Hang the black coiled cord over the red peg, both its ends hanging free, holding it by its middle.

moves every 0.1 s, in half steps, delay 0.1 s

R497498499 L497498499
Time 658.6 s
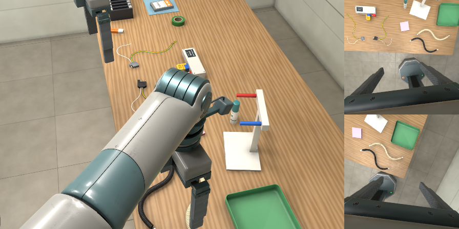C546 R506665358500600500541500409128e459602287 L457655467500600500541500409128e386603512

L501508494
L509522485500500500493
L522548467500498500500
L534574450500496500485e552512481
L544596436500494500500e567516474
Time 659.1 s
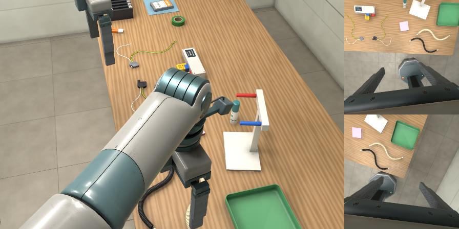C546 R506665358500600500541500409128e459602287 L458658465500600500541500409121e388604512

L551610427500494500485e577520468
L553618423499494498500e584526465
L553620423499494498485e588530460
L553620423499494498500e591536456
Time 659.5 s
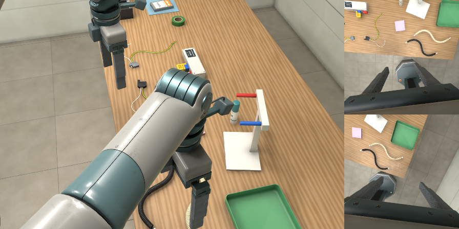C546 R506665357500600500541500409128e459602287 L466674455499600500544501410091e399606507

L553622423499494498485e592540451
L553622423499494498500e593546448
L551624424499494498485e592550443
L551624427499494498500e591554442
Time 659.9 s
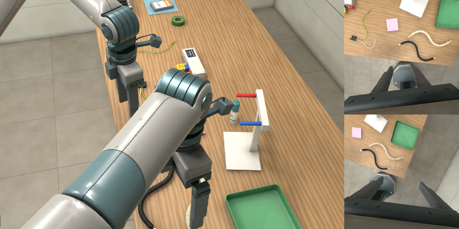C546 R506666357500600500541500409128e459602287 L475693442499600500547501412061e414612499

L552624429499494498500e590560440
L550626430499494498500e587566440
R497498502 L550628433499494498500e583572437
L544630436499494498500e579576438
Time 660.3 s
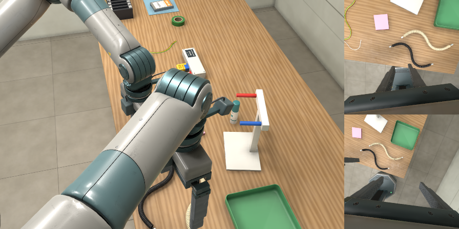C546 R506665357500600500541500409128e458602287 L484713431499600500550501413046e428620490

L540628444499494498500e571578440
L530614455499494498500
L521594470
L511562484
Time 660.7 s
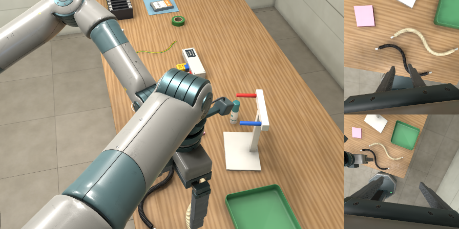C546 R506666357500600500541500409128e458602287 L490734421499600500553501415046e439632480

L504534495
hold
hold
hold
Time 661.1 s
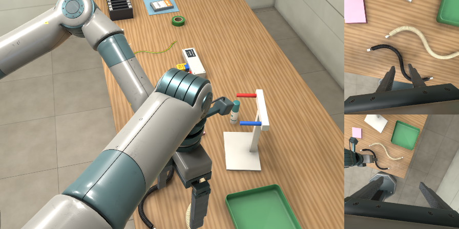C546 R506665358500600500541500409128e458602287 L492742419499600500554500416046e443637478

hold
hold
hold
L496496500
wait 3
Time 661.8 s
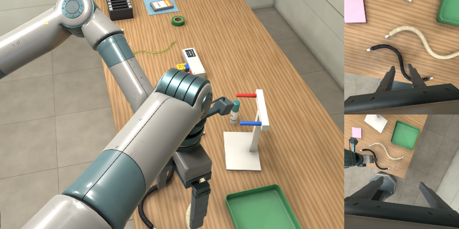C546 R506665357500600500541500409128e458602287 L492742419500600500554500416046e443637478

L498500501
L498512501
L498524501
L498538501
L498544501501500497500
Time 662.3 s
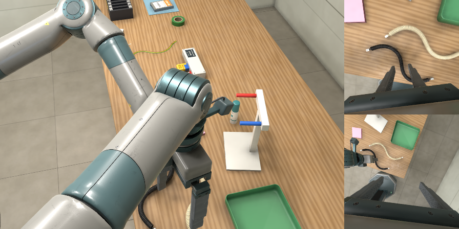C546 R506665357500600500541500409128e458602287 L492744419500600500554500416046e443638478

L499544503
L499536503
L498522501
hold
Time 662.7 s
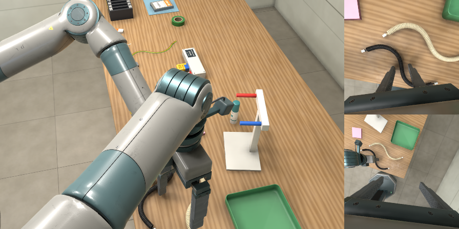C546 R506666357500600500541500409128e458602287 L492751419501600500554500416046e445641477

hold
L498498501500500500464
hold
hold
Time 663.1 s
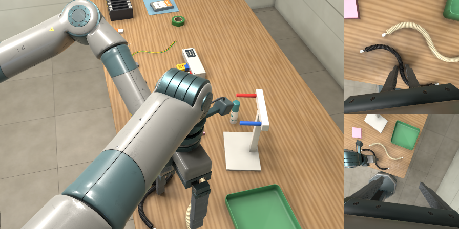C546 R506665357500600500541500409128e458602287 L492751419501600500554500416015e445642477

hold
hold
L497498499500500500495
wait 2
L499482503
L502464506e492480503
L505432511499498498500e484464508
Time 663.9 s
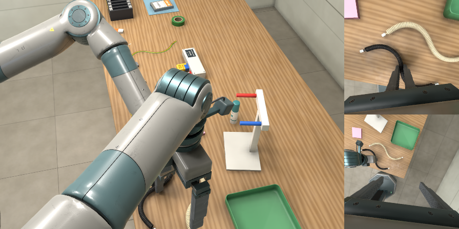C546 R506666357500600500541500409128e458602287 L492751419500600500554500416014e445642477

L509406513499496498500e476450511
L512382516498490497500
L515370516496482493500
L520364520492472488500
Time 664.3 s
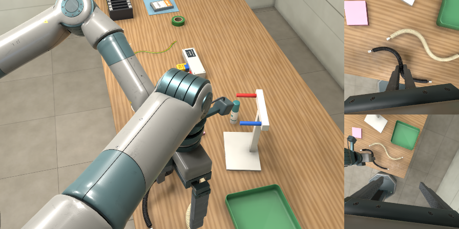C546 R506665357500600500541500409128e458602287 L494739421501600500555499417014e442635479

L523364525490464485500e447428529
L533366533488460481500e445432528
L541372542489458479500
L553382556489456479500
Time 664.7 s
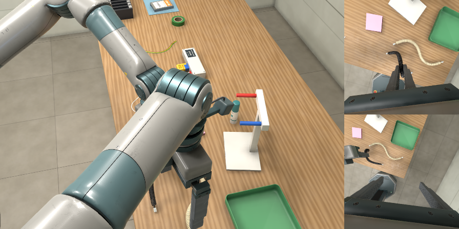C546 R506665358500600500541500409128e459602287 L498718425509600496568491427014e433623483

L562394567489456479500
L573410581487456480500
L582426590487456480500e478492528
L589446598489456479500e487502525
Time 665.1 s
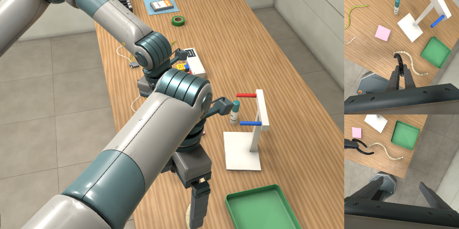C546 R506665357500600500541500409128e458602287 L507701434521597493582479446014e426617488

L592462603489456479500e497510521
L594476606490456478500e504520521
L594486606489456479500e509526518
L591492605489458479500
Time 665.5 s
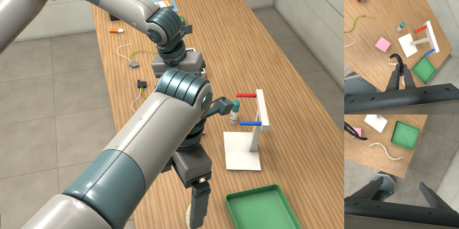C546 R506665357500600500541500409128e458602287 L522693450533594493589467469014e424618492

L584494598490460480500
L570496583494466483500
L552496562496474486500
L531496537496484490500
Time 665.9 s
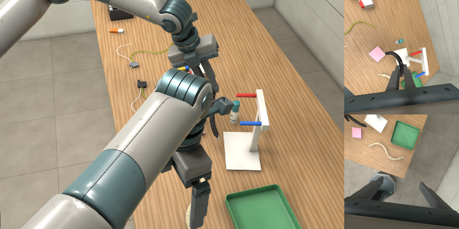C546 R506666358500600500541500409128e458602287 L536693465543590496590457491014e426622495

hold
L503498508
hold
hold
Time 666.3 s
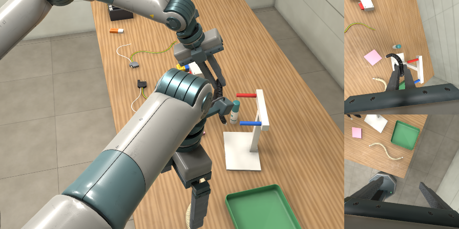C546 R506666357500600500541500409128e458602287 L540693470547588498588453498014e427623495

hold
hold
hold
hold
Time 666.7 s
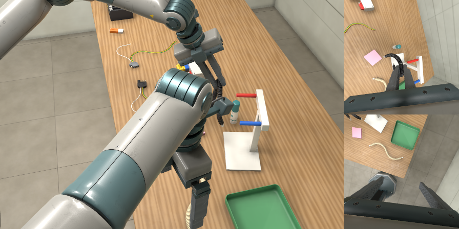C546 R506665357500600500541500409128e458602287 L540693470547588498588453498014e427624495

hold
hold
hold
hold
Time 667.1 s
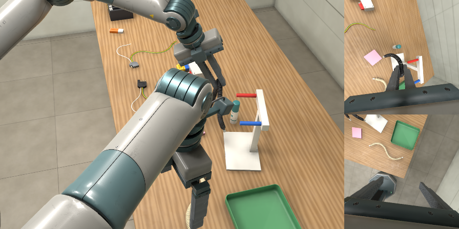C546 R506665357500600500541500409128e458602287 L540693470547588498588453498014e427624495

hold
hold
hold
hold
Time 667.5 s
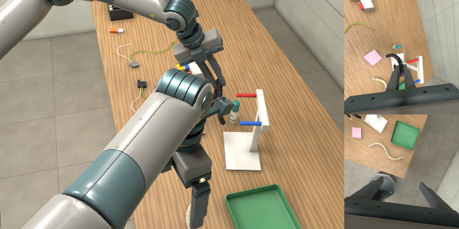C546 R506666357500600500541500409128e458602287 L540693470547588498588453498014e427624495

hold
hold
hold
hold
